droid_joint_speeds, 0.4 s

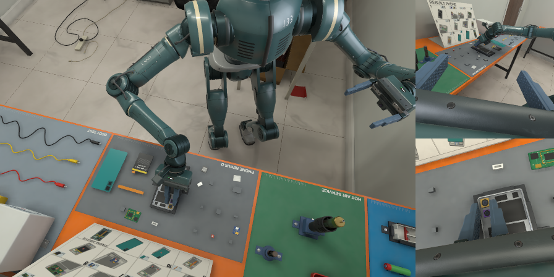R joints 47 65 -53 107 -143 74 67, 540 -399 38, 58 -28 -76, -43 -90 0, 16. L joints 26 47 1 108 -55 76 -49, 424 201 260, 13 -98 -12, -99 -13 -3, 110. Torso joints 293. Base. Camera 701 -282 797, -44 5 -90, 17 98 -2

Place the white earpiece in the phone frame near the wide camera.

[0.21, -0.10, -0.03, -0.49, 0.09, -0.12, -0.24, 0.72, 0.00, 0.00, 0.00, 0.00, 0.00, 0.00, 0.00, 0.00, 0.001, 0.000, 0.000, 0.000]
